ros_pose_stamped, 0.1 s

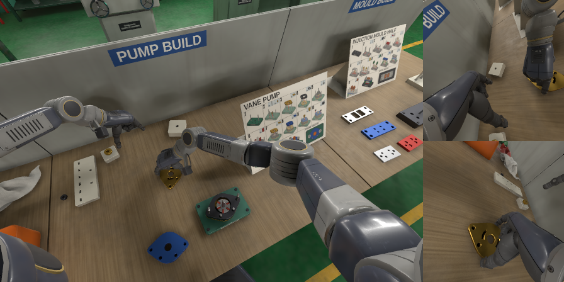R 465 168 12, 0 0 -100, -7 100 0, 60, tips 14 -5 124, 15 97 125, 6 44 74, -9 40 66, -21 39 59. L 543 300 154, 0 0 -100, -77 64 0, 64, tips 15 8 124, 15 -100 125, 6 -43 74, -10 -40 66, -21 -39 59. Base. Head 0 53. Camera 108 2 705, 60 0 -80, 0 -100 0
right_pose: {position: {x: 0.4646, y: 0.1684, z: 0.0124}, orientation: {x: 0.035, y: -0.999, z: -0.002, w: 0.000}}
right_gripper: {position: 0.0601}
right_thumb: {thumb_x: 0.0144, thumb_y: -0.0048, thumb_z: 0.1237}
right_index: {index_x: 0.0148, index_y: 0.0971, index_z: 0.1246}
right_middle: {middle_x: 0.0061, middle_y: 0.0435, middle_z: 0.0738}
right_ring: {ring_x: -0.0094, ring_y: 0.0400, ring_z: 0.0656}
right_little: {little_x: -0.0209, little_y: 0.0387, little_z: 0.0590}
left_pose: {position: {x: 0.5429, y: 0.2999, z: 0.1537}, orientation: {x: -0.422, y: 0.907, z: 0.000, w: 0.001}}
left_gripper: {position: 0.0643}
left_thumb: {thumb_x: 0.0154, thumb_y: 0.0075, thumb_z: 0.1240}
left_index: {index_x: 0.0151, index_y: -0.1003, index_z: 0.1255}
left_middle: {middle_x: 0.0063, middle_y: -0.0432, middle_z: 0.0740}
left_ring: {ring_x: -0.0103, ring_y: -0.0403, ring_z: 0.0661}
left_little: {little_x: -0.0212, little_y: -0.0390, little_z: 0.0594}
base: {forward: 0.0000, left: 0.0000, turn_left: 0.000}
head: {pan: -0.001, tilt: 0.926}

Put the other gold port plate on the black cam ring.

right_pose: {position: {x: 0.4645, y: 0.1685, z: 0.0117}, orientation: {x: 0.035, y: -0.999, z: -0.003, w: 0.000}}
right_gripper: {position: 0.0436}
right_thumb: {thumb_x: 0.0154, thumb_y: 0.0115, thumb_z: 0.1257}
right_index: {index_x: 0.0158, index_y: 0.0778, index_z: 0.1263}
right_middle: {middle_x: 0.0061, middle_y: 0.0436, middle_z: 0.0719}
right_ring: {ring_x: -0.0099, ring_y: 0.0400, ring_z: 0.0638}
right_little: {little_x: -0.0208, little_y: 0.0388, little_z: 0.0583}
left_pose: {position: {x: 0.5431, y: 0.3000, z: 0.1535}, orientation: {x: -0.422, y: 0.907, z: 0.000, w: 0.001}}
left_gripper: {position: 0.0640}
left_thumb: {thumb_x: 0.0154, thumb_y: 0.0066, thumb_z: 0.1240}
left_index: {index_x: 0.0152, index_y: -0.1005, index_z: 0.1254}
left_middle: {middle_x: 0.0063, middle_y: -0.0432, middle_z: 0.0741}
left_ring: {ring_x: -0.0104, ring_y: -0.0400, ring_z: 0.0657}
left_little: {little_x: -0.0216, little_y: -0.0387, little_z: 0.0596}
base: {forward: 0.0000, left: 0.0000, turn_left: -0.001}
